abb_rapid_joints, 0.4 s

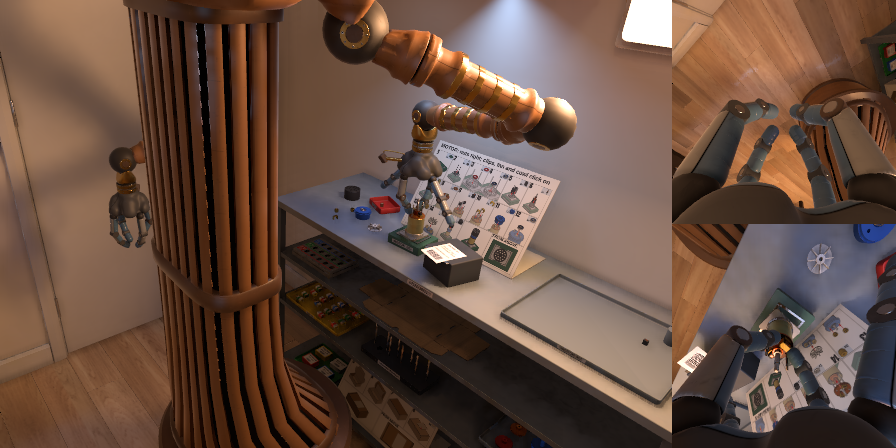R joints 45 71 -114 120 61 -80 88, 495 -112 924, 0 0 -100, 99 -10 0, 21, tips 0 -20 179, 145 0 158, 0 20 179, -146 0 157. L joints 44 44 127 102 -35 -76 20, -115 559 702, 0 0 -100, 98 17 0, 30, tips 0 25 179, 24 0 179, 0 -25 179, -25 0 179. Torso joints 484. Base. Camera -652 -1023 1589, 60 66 -45, 76 -65 5
T_ROB_R: MoveAbsJ [44.8,70.5,-114.3,120.2,60.6,-80.5,87.9], vmax, fine, tool0;
T_ROB_R: g_MoveTo 20.7;
T_ROB_R: Set_thumb [0.0,-20.2,179.1];
T_ROB_R: Set_index [145.4,0.3,158.2];
T_ROB_R: Set_middle [0.0,20.2,178.7];
T_ROB_R: Set_ring [-146.1,-0.1,157.5];
T_ROB_L: MoveAbsJ [44.3,43.5,126.6,102.1,-34.8,-75.6,19.8], vmax, fine, tool0;
T_ROB_L: g_MoveTo 30.2;
T_ROB_L: Set_thumb [0.0,25.0,178.6];
T_ROB_L: Set_index [24.5,0.0,178.9];
T_ROB_L: Set_middle [0.0,-24.8,179.0];
T_ROB_L: Set_ring [-24.8,0.0,179.0];
Set_torso [483.7];
Set_base [0.0,0.0,0.0];

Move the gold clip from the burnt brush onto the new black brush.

T_ROB_R: MoveAbsJ [44.9,70.5,-114.4,120.1,60.5,-80.3,87.8], vmax, fine, tool0;
T_ROB_R: g_MoveTo 10.8;
T_ROB_R: Set_thumb [0.0,-15.0,179.0];
T_ROB_R: Set_index [146.4,0.4,157.5];
T_ROB_R: Set_middle [0.0,15.2,178.7];
T_ROB_R: Set_ring [-146.2,-0.1,157.7];
T_ROB_L: g_MoveTo 30.3;
T_ROB_L: Set_thumb [0.0,24.5,179.4];
T_ROB_L: Set_index [24.5,0.0,179.2];
T_ROB_L: Set_middle [0.0,-24.5,179.2];
T_ROB_L: Set_ring [-24.4,0.0,179.2];
Set_base [0.0,0.1,0.0];
